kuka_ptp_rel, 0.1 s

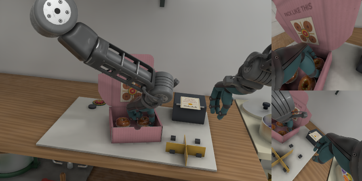R joints -66 20 -11 120 -165 10 163, 108 -167 129, 8 9 -99, 90 42 11, 16, tips 15 31 124, 24 62 125, 6 62 125, -10 40 66. L joints -29 6 -49 82 118 76 -32, 153 77 27, 29 -11 -95, -36 -93 0, 29, tips 15 -14 124, 15 -73 125, 6 -44 68, -10 -41 61. Torso joints 678. Base. Camera -695 -104 497, 90 23 -38, 27 -96 5

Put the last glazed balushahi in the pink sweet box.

L: GRIP(14.7)
